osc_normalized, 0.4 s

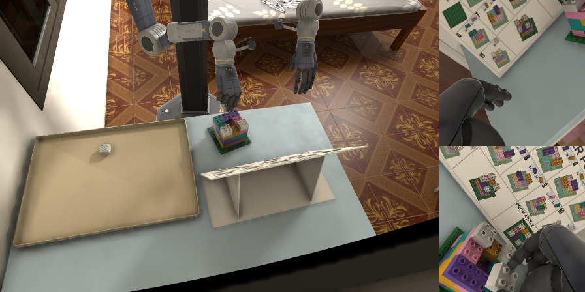R 446 144 148, 7 -20 -98, 93 38 -1, 14, tips 15 26 124, 16 66 125, 6 45 63, -10 43 56, -22 42 51. L 303 411 132, 0 0 -100, -100 0 0, 96, tips 15 12 123, 21 -106 124, 4 -106 125, -12 -107 122, -28 -104 102. Base. Camera 1063 81 836, -55 4 -84, 2 100 4

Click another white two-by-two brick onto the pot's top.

[-0.073, 0.197, -0.028, -0.008, -0.007, 0.030, 1.00, 0.000, 0.000, 0.000, 0.000, 0.000, 0.000, 0.000, 0.000, 0.000, 0.000, 0.000, 0.000, 0.000, 0.000, 0.000, 0.000, 0.000, 0.000, 0.000, 0.000, 0.000, -1.00, 0.000, 0.000, 0.000, 0.000, 0.000, 0.000, 0.000, 0.000, 0.000, 0.000, 0.000, 0.000, 0.000, 0.000, 0.000, 0.000, 0.000, 0.000]
